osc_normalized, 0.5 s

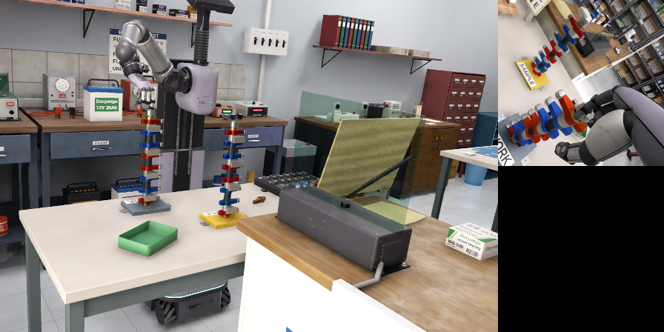R 490 -453 346, 0 0 -100, 97 25 0, 24, tips 13 11 104, 15 58 104, 5 37 62, -8 34 55. Base. Camera 1915 -1071 586, -77 58 -26, 58 81 10

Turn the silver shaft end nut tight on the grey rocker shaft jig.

[0.088, 0.042, -0.002, 0.000, 0.000, 0.000, 0.25, 0.000, 0.000, 0.000, -0.010, 0.057, 0.003, 0.000, 0.000, 0.000, 0.000, 0.000, 0.000, 0.000, 0.000, 0.000]
